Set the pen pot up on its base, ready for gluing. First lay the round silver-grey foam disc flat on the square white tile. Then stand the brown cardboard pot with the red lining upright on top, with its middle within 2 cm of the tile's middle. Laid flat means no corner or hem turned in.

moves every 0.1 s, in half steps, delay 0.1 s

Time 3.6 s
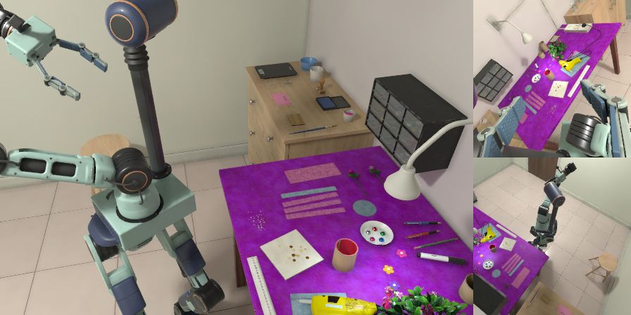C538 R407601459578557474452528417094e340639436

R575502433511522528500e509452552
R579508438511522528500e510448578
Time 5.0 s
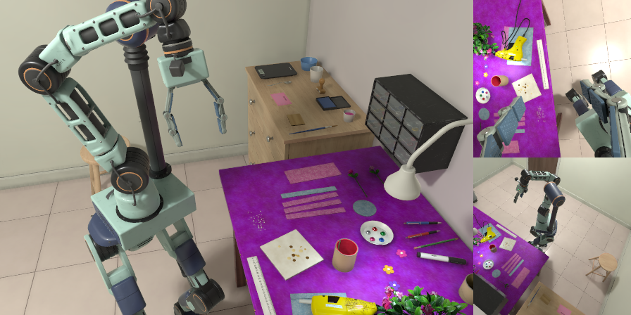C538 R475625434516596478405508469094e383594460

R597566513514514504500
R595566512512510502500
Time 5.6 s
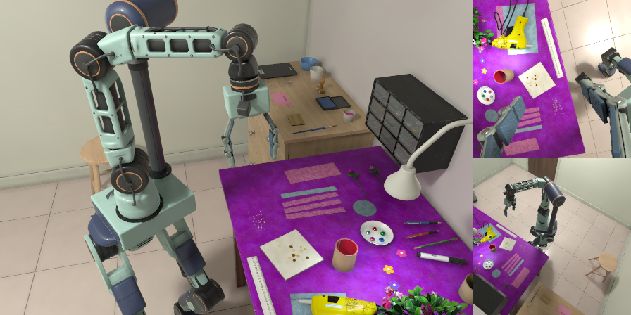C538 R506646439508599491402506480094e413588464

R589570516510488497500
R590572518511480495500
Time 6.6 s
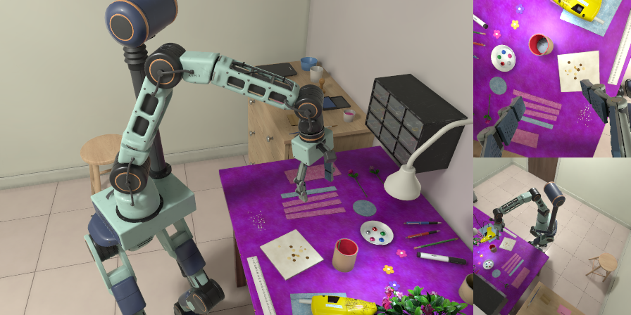C538 R551685454517598504425516436094e454597467

R570564550490466483500
R568562553490466483500
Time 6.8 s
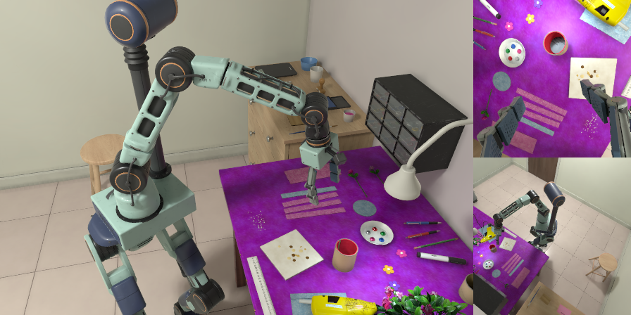C538 R559693459521598504434517427094e459599468

R567562555490466483500
R569564555488466482500
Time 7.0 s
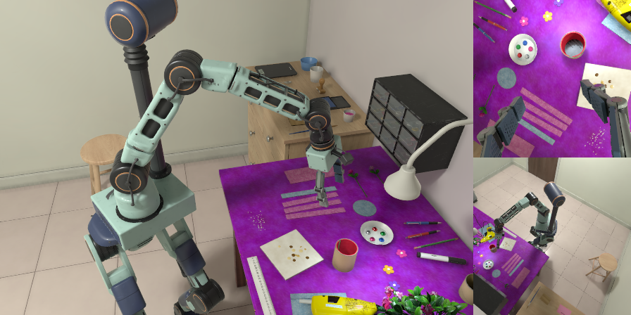C538 R566699464526596503445517418094e464602469

R567562557488466482500
R567560557488468482500
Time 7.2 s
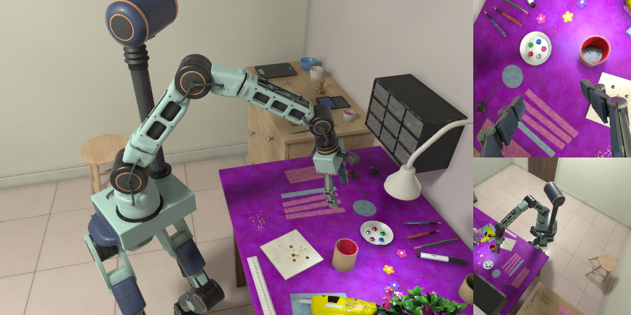C538 R573707470531595502457516411094e469606471

R567560559488468482500e543540510
R567562561488466480500e547544498
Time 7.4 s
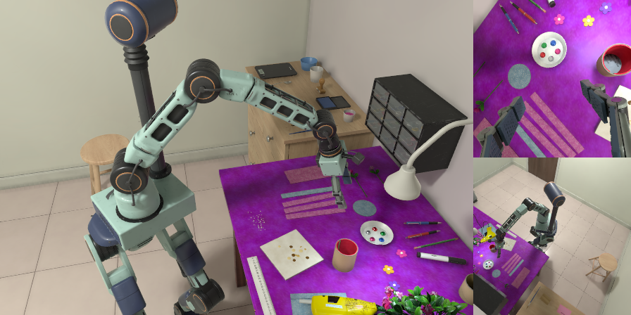C538 R580713476536593502469514406094e474610473

R565560559488468480500e546546490
R566560563486468480500e549554492
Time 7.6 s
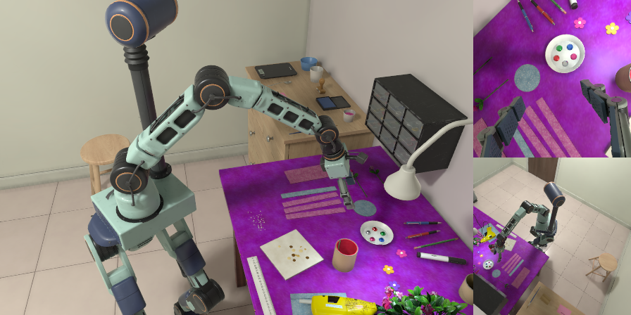C538 R587720482542591503481511402094e479615473

R564556563488468482500e546558500
R559552558490470483500e541556509
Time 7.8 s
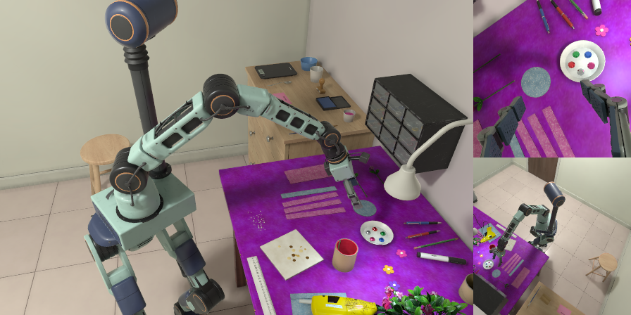C538 R594727489547588503494507400094e485621472

R548542547490476485500e533548510
R536532537493482489500e526540505
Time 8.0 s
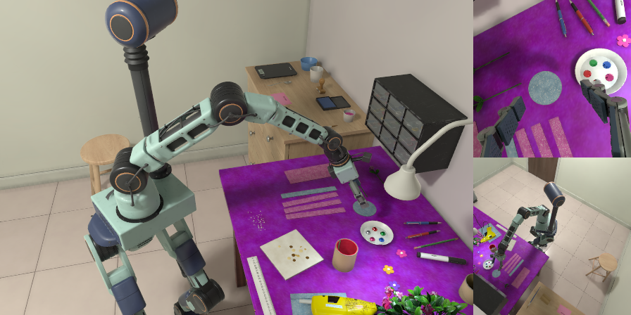C538 R600732495551586505504503400094e489627473

R523518523497488494500e514524500
R509506507499496496500e506508497
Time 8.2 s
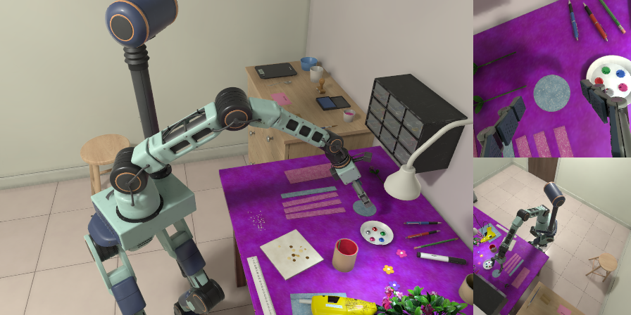C538 R603735498553585506510500400094e492632474

Re500500498
hold
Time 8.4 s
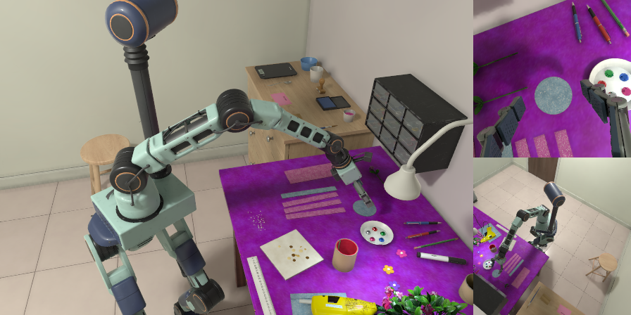C538 R604736499554584506511500401094e493633474

hold
R504506503
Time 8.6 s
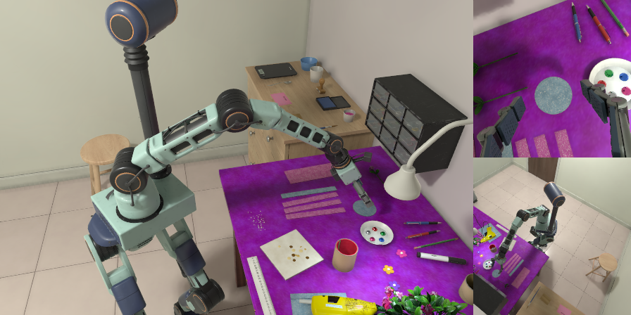C538 R604736498554584506511500401094e493633474

R510518503
R517536506
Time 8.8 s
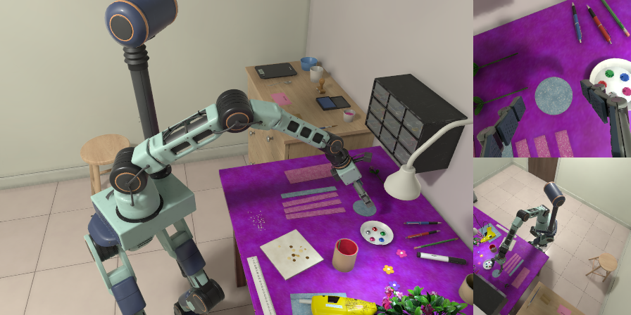C538 R604736499554584506511500401094e493633474

R523550507
R521556507
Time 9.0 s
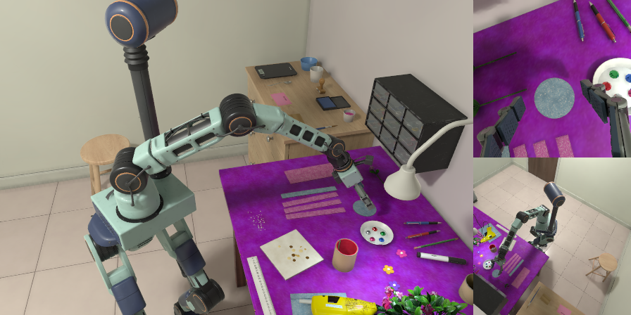C538 R607741499554584506511500401094e495637474

R514552504
R506540501
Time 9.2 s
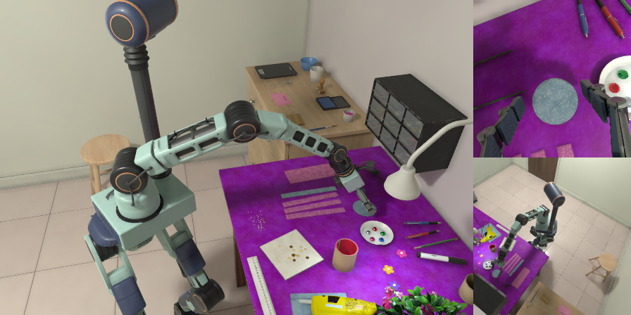C538 R609747500554584506511500401094e498643475

R502528500
R500516502
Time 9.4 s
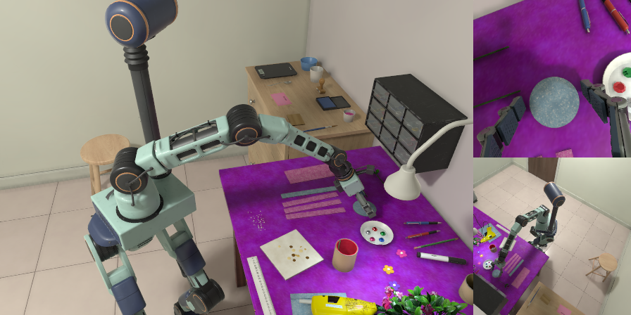C538 R609751500554584506511500401094e499646476

hold
R500502500
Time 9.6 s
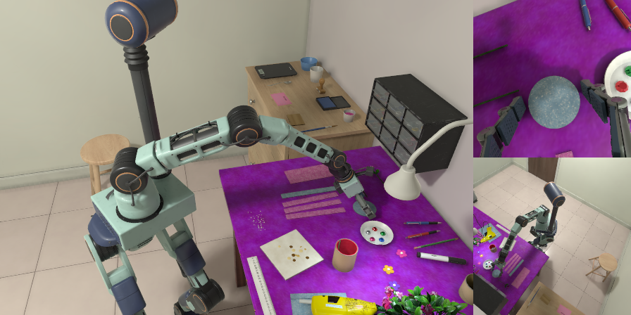C538 R609752500554584506511500401094e499647476

hold
R500502500500500500460
R500502500500500500490
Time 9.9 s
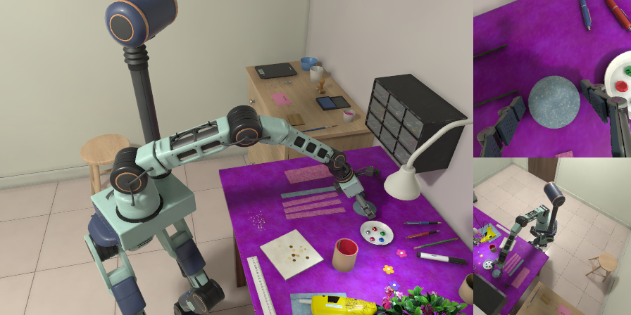C538 R609752500554584506511500401094e499647476

R500500500500500500490
R500502500500500500460
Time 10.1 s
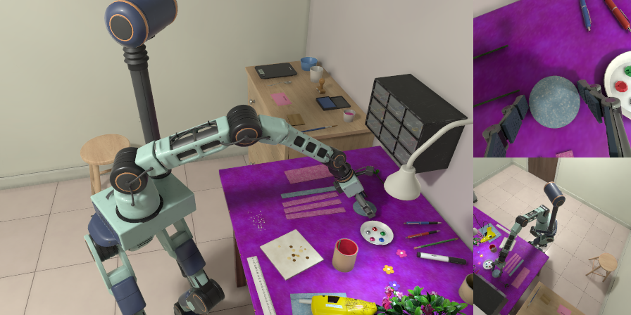C538 R609752500554584506511500401085e499647476

R500502500500500500490
R500502500500500502490
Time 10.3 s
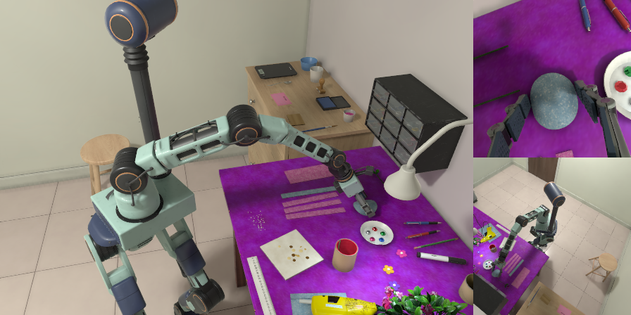C538 R609751500555584506511500401072e499647476

R502504500500500502490
R500504500500500500490
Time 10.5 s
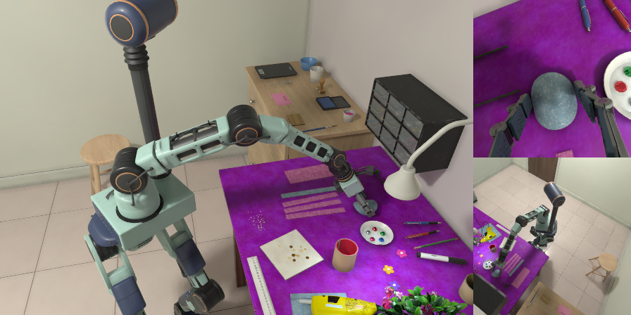C538 R609751500554584506511500401071e499647476

R500504500500500500490
R500506500500500500490
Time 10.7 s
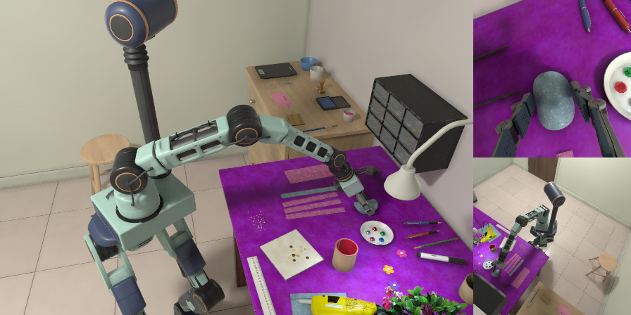C538 R609751500554584506511500401063e499647476

R500504500500500500490
R500506500500500500490
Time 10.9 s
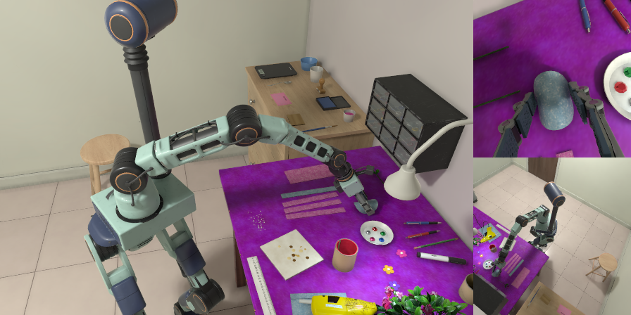C538 R609751500554584506511500401054e499647476

R500506500500500502490
R500506500500500502490
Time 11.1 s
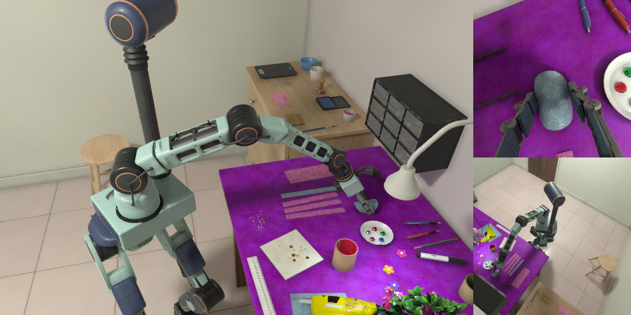C538 R609751500555584506511500401051e499647476

R500506500500500500490
R500506500500500500490
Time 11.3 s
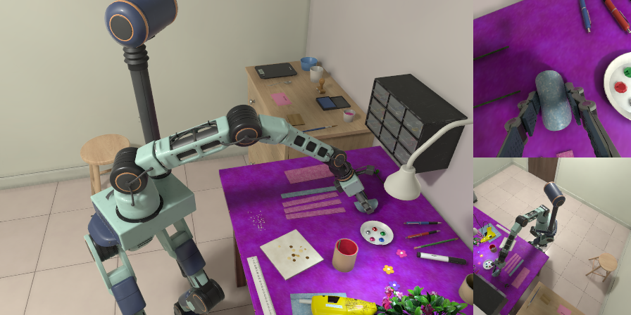C538 R609751500554584506511500401043e499647476

R498496500
R498482498500500502497
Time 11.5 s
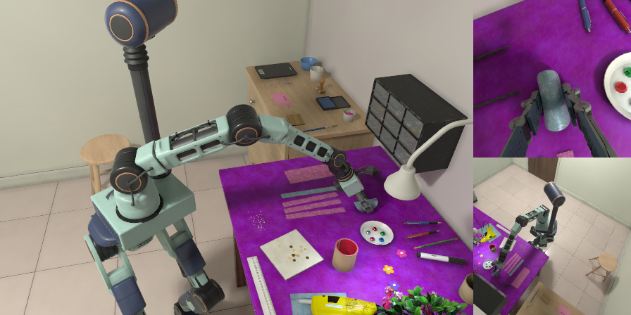C538 R609751500554584505511500401035e499647476

R491454493500498500500
R480432485500496500500
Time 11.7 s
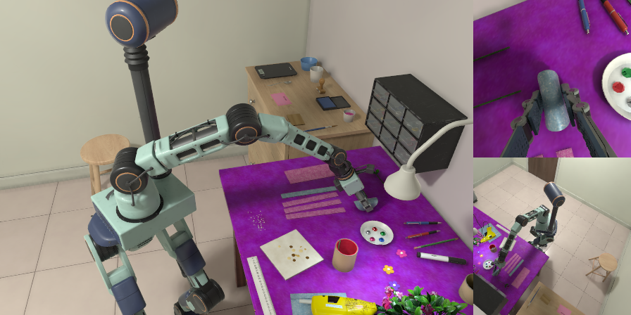C538 R609749500554584505511500401032e499645476

R459432470500494502500
R436452453499492504500e460424434
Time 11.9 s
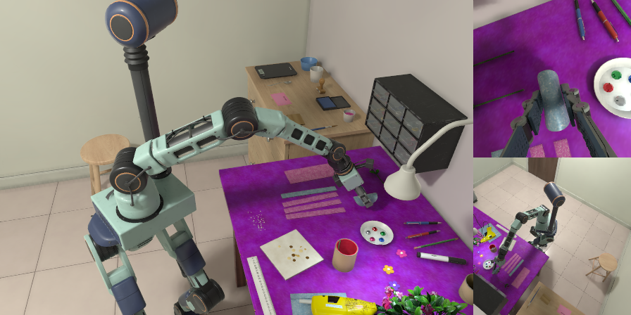C538 R606741498554584506512499401032e496639473

R419474443499488504500e456430420
R411490438499486504500e454442417
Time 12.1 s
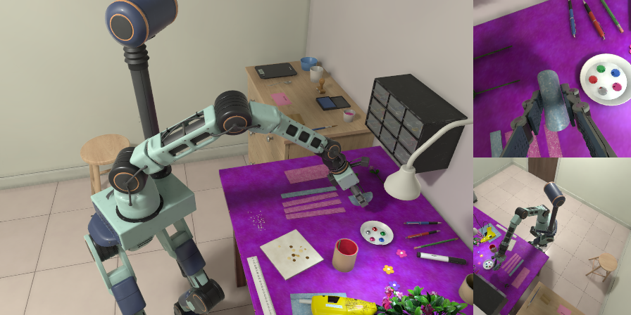C538 R598736492553585508516499401032e492631467

R407498439499486504500e453454415
R409500438499488506500e451464409
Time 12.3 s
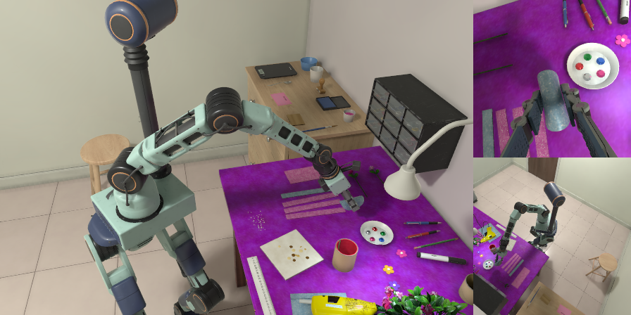C538 R588736486552585510521499402032e487624459

R409500438499486506500e450472407
R409500438499486506500e444480404
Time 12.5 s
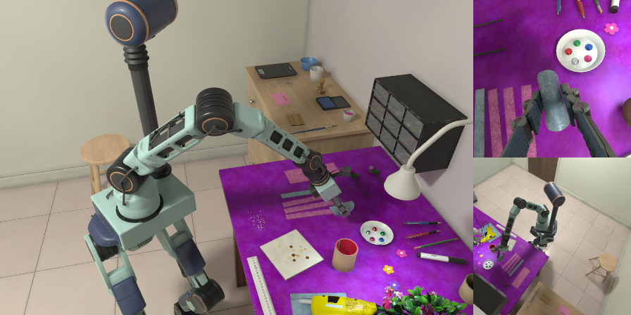C538 R578735479550586512525499403032e481620450

R408502435499486506500e439488397
R408500435499486504500e433496394
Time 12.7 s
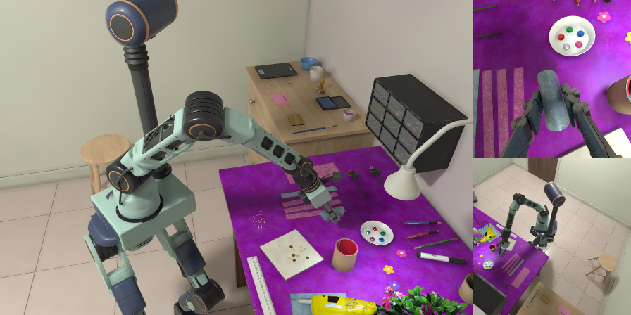C538 R568735472548587514530499405032e476617441

R411504438501486504500e432504400
R411510438501488506500e428514400
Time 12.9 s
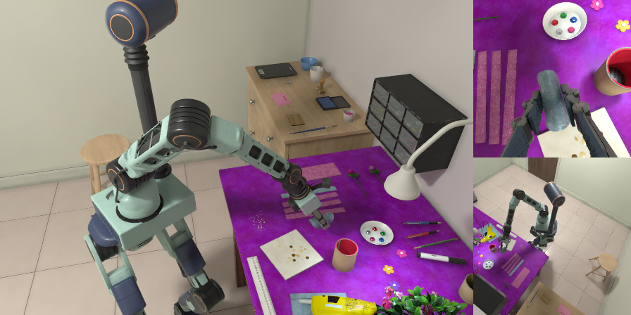C538 R558735465546587516535499406032e468615430

R417520441499488504500e434524407
R422532445499490504500e440530418
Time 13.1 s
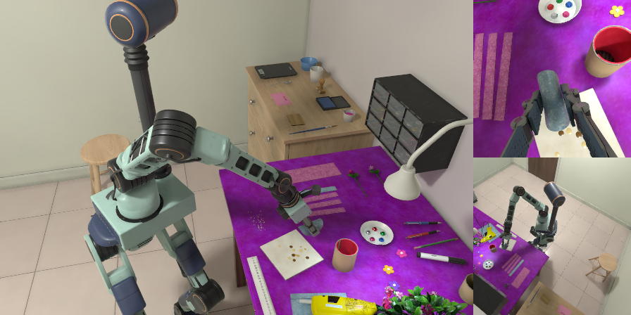C538 R549736459544588518539500408032e461616420

R439534458500492502500e457526442
R458530470500496502500e476516469
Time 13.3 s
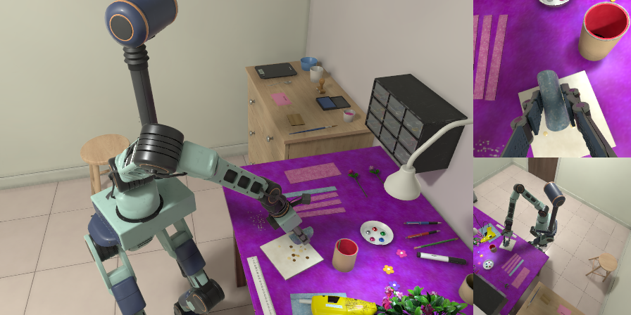C538 R541740453542588520543500409032e454618412

R476520485500498502500e490508487
Re499504494
